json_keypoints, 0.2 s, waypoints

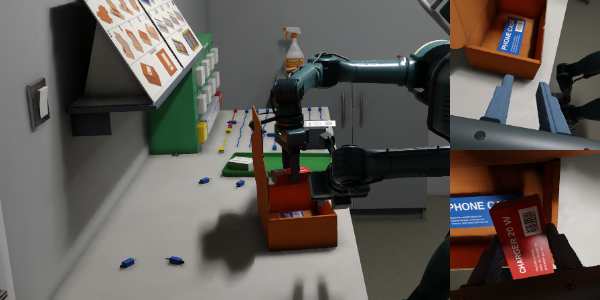R 502 -32 116, 0 -1 -100, 12 -99 0, 49. L 480 267 155, -3 -81 -59, -100 4 -1, 29. Base. Camera 823 1620 667, -9 -96 -28, -99 11 -6
{"right": {"points": [502.6, -31.3, 236.3, 498.4, 2.5, 116.1, 506.4, -66.4, 116.5]}, "left": {"points": [483.4, 364.5, 225.9, 455.0, 268.6, 155.2, 504.3, 266.4, 155.6]}, "base": [0.0, 0.0, 0.000]}

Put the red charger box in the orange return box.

{"right": {"points": [508.7, 26.4, 237.2, 507.5, 59.6, 117.2, 510.0, -7.0, 117.3]}, "left": {"points": [483.4, 364.7, 225.8, 454.9, 268.7, 155.2, 504.3, 266.5, 155.5]}}
